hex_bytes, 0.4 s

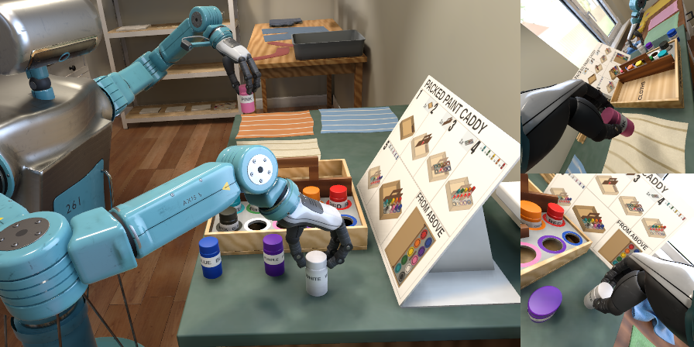R 60 452 622, -1 99 11, 99 0 14, 30, tips 15 23 124, 21 67 126, 4 68 125. L -62 306 1177, 18 98 -11, -67 20 71, 29, tips 16 -23 124, 22 -68 126, 4 -68 125. Base. Camera 518, -3 42 90, 100 7 0

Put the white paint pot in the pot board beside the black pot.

8038007E7800800800D7B8008008008008008007FB7F2804800800800800800800D91800800800800800800800800800800800800
